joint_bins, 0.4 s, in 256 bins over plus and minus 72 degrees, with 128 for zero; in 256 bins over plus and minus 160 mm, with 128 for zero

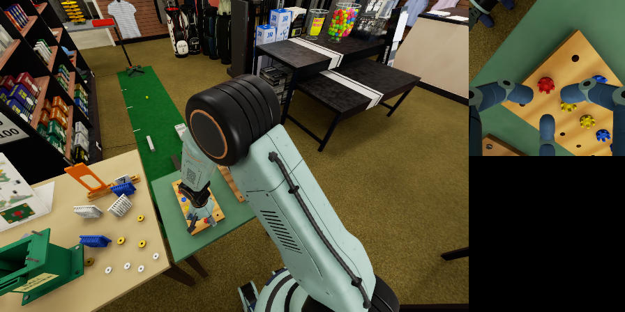R joints -28 36 119 -11 20 13, 354 202 55, -1 -1 -100, 90 43 -1, 34, tips 0 -25 132, 22 12 133, -22 13 133. Torso joints 285. Base. Camera 45 184 773, 62 -22 -76, -34 -94 0

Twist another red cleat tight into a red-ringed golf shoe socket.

128 129 128 127 127 120 61 128 128 128 128 128 128 128 128 128 128 128 128 128
